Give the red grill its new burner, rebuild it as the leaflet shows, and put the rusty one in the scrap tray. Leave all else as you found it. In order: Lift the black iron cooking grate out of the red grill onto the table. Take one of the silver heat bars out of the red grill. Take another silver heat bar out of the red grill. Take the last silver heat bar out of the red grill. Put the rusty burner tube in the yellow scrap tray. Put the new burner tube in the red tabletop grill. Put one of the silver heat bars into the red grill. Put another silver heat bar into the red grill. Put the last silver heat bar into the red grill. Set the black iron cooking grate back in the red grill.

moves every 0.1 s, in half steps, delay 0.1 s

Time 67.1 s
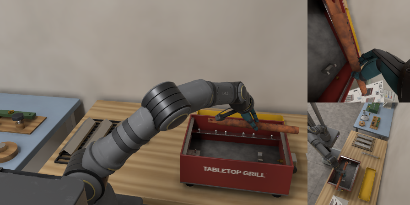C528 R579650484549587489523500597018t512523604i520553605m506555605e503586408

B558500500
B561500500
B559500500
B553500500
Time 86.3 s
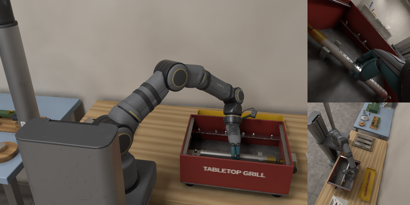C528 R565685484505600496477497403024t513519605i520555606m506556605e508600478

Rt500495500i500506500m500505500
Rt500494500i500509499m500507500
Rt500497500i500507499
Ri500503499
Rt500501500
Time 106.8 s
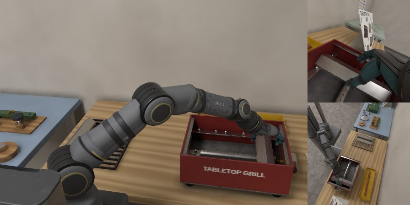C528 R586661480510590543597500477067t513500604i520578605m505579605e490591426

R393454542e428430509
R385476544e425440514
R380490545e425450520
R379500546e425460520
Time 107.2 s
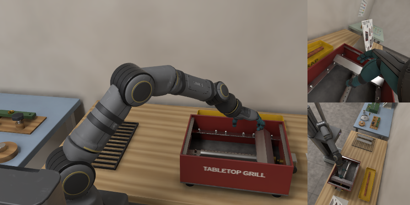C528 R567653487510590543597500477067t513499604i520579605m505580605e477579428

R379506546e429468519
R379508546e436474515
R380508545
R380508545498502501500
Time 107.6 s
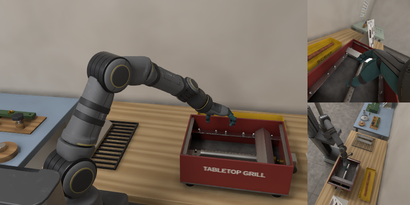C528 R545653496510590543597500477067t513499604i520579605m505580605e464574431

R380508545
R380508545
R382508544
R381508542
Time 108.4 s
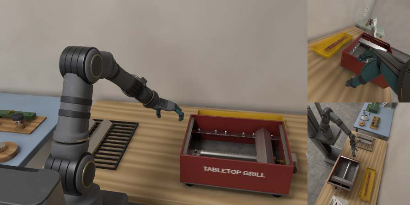C528 R501656512511590542597500476067t513499604i520579605m505580605e449572435

R381508539
R379508538e478512524
R379508538
R381508536
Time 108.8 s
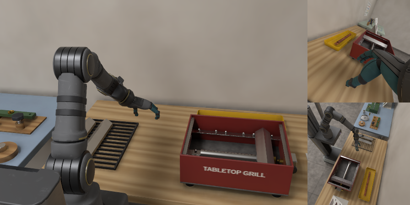C528 R479658519510590542597500476067t513499604i520579605m505580605e445574439

R379508538
R378510536
R381514536
R382524535500500503500
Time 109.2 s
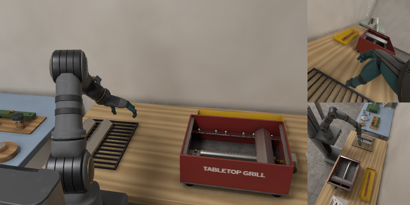C528 R457659526510590542597500476067t513499604i520579605m505580605e438578446

R387536534
R395554532
R406570528500500500500
R429586522
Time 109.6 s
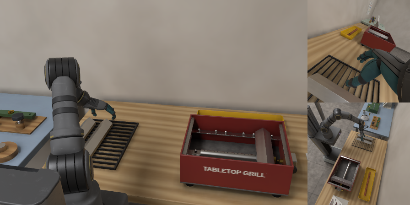C528 R437667533510591541597501475067t513499604i520579605m505580605e430589455

R452592515
R475578508
R490556503
R500528500
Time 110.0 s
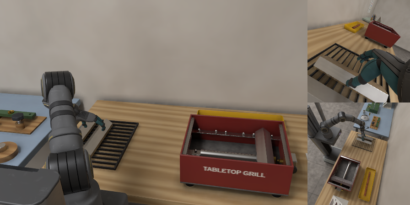C528 R428682536510591541597500475067t513499604i520579605m505580605e425600460

R502512499
hold
hold
R503498500
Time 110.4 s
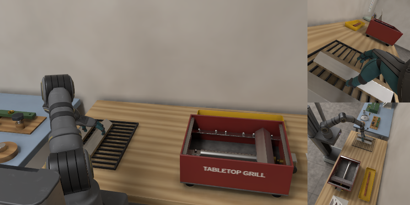C528 R428685535510590542597501476067t513499604i520579605m505580605e424600460

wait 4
R504498499
hold
hold
hold
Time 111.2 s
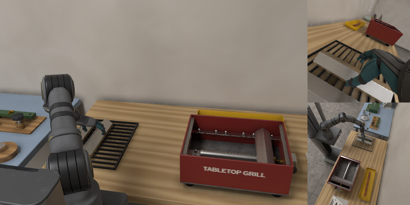C528 R428684535510590542597501476067t513499604i520579605m505580605e425600460

R502500499
hold
R502502499
R503512500
R503522500e505516509
R503528500
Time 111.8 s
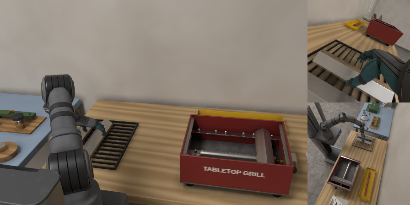C528 R428687535510590541597501476067t513499604i520579605m505580605e425601461

R503528500
R503526500
R503526500t500503500i500497500m500497500
R501524502t500505500i500495500m500495500
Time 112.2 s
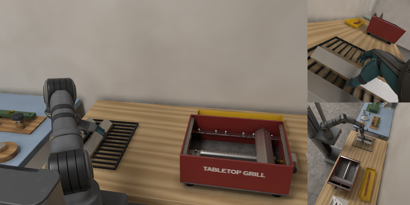C528 R428692535510590542597501475066t513500604i520578605m505579605e425605462

R500522500t500505500i500495500m500495500
R500512500t500505500i500495500m500495500
Rt500505500i500495500m500495500
Rt500505500i500495500m500495500
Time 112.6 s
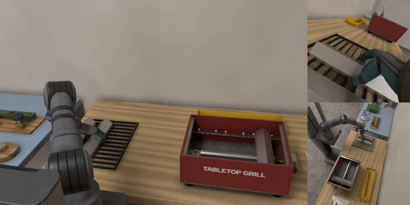C528 R428695536510590542597501476054t513506604i520572605m505572605e424607463

Rt500499500i500499500m500495500
Rt500507500i500497500m500497500
Rt501515499i500493500m500495499
Rt501522498i499490500m500492499
hold
Rt501521497i499489499m500490498
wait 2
R504480499
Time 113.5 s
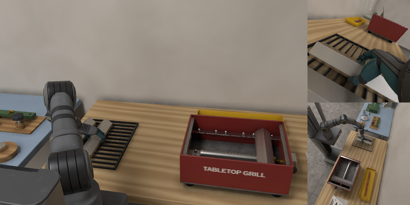C528 R428695536510590542597501476051t513507604i520570605m505571605e424607463

R511460498
R536438490
R567428479
R596430470
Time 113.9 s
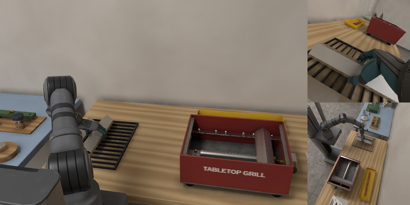C528 R434686534510590542597501476051t512507604i520570605m505571605e428598460

R610436466
R618448465
R620452465e553442460
R622458464e553450460
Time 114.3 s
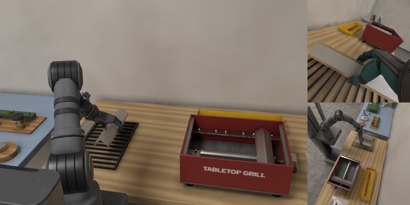C528 R454676528510590542597501476051t512507604i520570605m505571605e436585452

R622458461
R622460461
R623460462499500498500
R622462461
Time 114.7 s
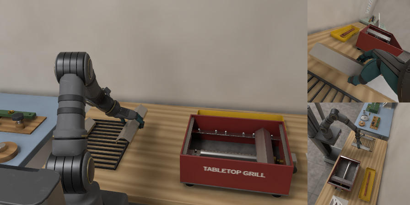C528 R476669521510590542597501476051t512507604i520570605m505571605e444577444

R622462461
R619460458t503521497
R621460457
R621460454
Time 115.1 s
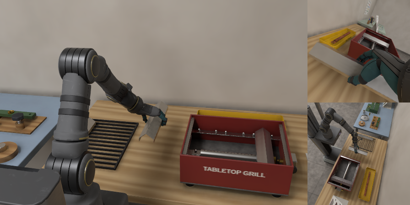C528 R498662513510591541597500476051t513507604i520570605m505571605e450573437

R618460454
R617460452
R617462449
R617460449
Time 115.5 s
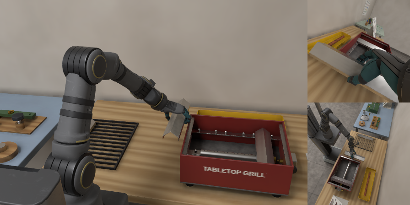C528 R519655504510591541597500476051t513507604i520571605m505571605e455571432

R617462449
R617464449499498498500
R619470451
R620480449
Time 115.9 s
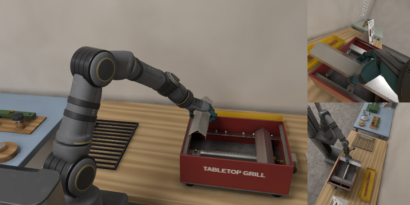C528 R541649494510591541597500477051t513507604i520571605m505571605e462572429

R619494448502500499500e562520486
R606522454
R587546460
R554556477
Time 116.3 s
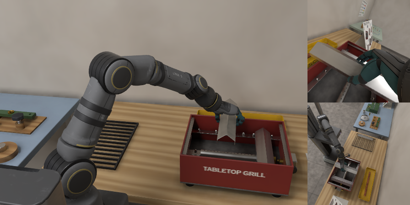C528 R560652486510591541597500477051t513507604i520571605m505571605e473576427

R525548489
R506530498t501520497
hold
hold
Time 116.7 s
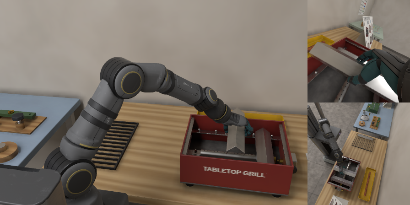C528 R564658484510590541597500477051t513507604i520571605m505571605e476579430

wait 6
R498498501
hold
hold
hold
R498508501500498500500
R497518503502498499500
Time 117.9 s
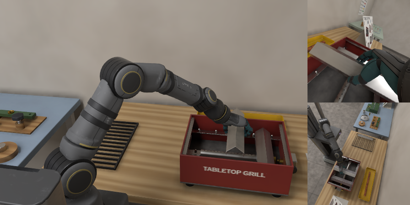C528 R563658484510590541597500477051t513507604i520571605m505571605e476579430

R498526504502498499500
R500528503
R500538500
R500550500t500521498
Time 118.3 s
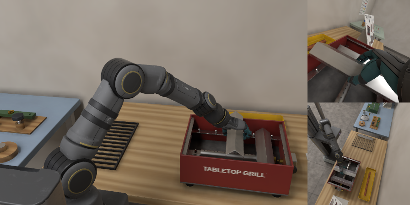C528 R563663485510590542597499478051t513507604i520571605m505571605e476582433

R500552500
R500548500
R500538500
R500532500
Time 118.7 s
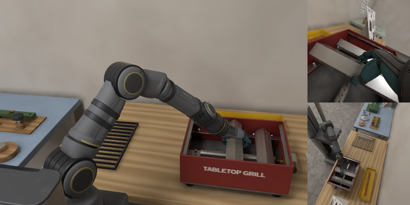C528 R563673485510590542598499478051t512507605i520570605m505571605e477586439

R500526500
R500522500
R497514500
hold
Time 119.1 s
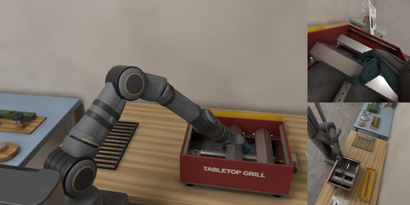C528 R563678485510590542597499478051t512507605i520570605m505571605e476589442

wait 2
R501502502t501516499i500492500m500493499
Rt500505500i500497500m500497500
Rt500499500i500501500m500501500
Rt500499500i500501500m500501500
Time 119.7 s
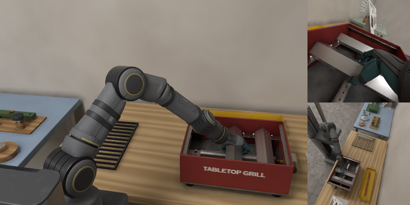C528 R563678485510590542597499478052t513506605i520571605m505571605e476589442

Rt500499500i500502500m500502500
Rt500498500i500502500m500502500
Rt500495500i500505500m500505500
hold
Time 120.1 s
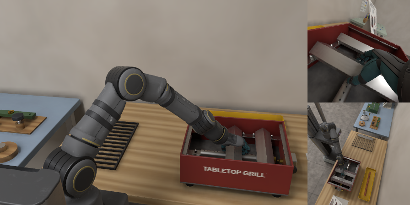C528 R563678485510590542598499478057t513504605i520574605m505573605e476589443

Rt500498500
hold
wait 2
R500482500
R500462500
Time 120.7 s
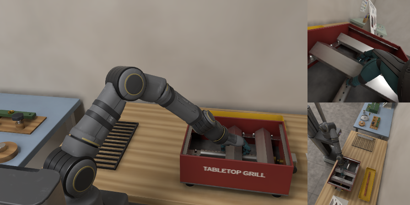C528 R563678485510590542598499478064t513501605i520577605m505577605e476589442

R498430501
R493408501
R478392508
R455394518t500498500i500502500m500502500e466448448
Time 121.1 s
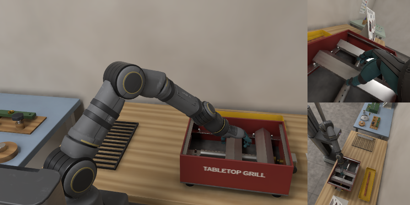C528 R563665485511590542597499478064t513501605i520577605m505577605e475580433

R427416531498500501500
R405442540t500499500
R390472547
R384494549497500503500
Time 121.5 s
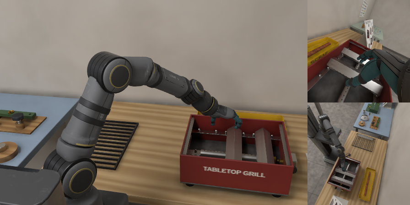C528 R549651491511590542597499478067t513499605i520579606m505579605e464573429

R384510549
R384520549
R386524548497500500500
R384526547
